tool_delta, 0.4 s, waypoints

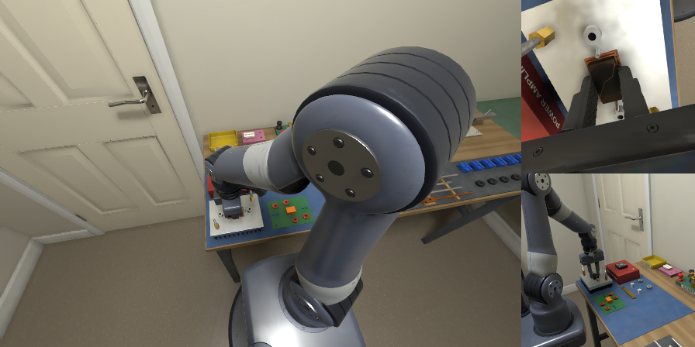R -80 568 286, 0 100 0, 18 0 -98, 25. Base. Camera 624, 0 80 60, 100 0 0

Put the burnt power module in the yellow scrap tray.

R500484452500500500494 B500500500
